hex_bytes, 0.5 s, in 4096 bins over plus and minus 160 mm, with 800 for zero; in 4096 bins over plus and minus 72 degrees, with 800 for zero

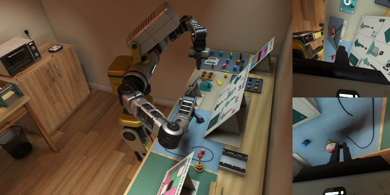R 103 909 800, -9 99 5, -55 -1 -83, 12. L 225 711 1092, 0 100 0, 88 0 -47, 0. Base. Camera 982, -8 64 77, 99 12 0

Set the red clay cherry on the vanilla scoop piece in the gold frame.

73A5F59D77F4806769FFF83E800800800800800FFF800800800
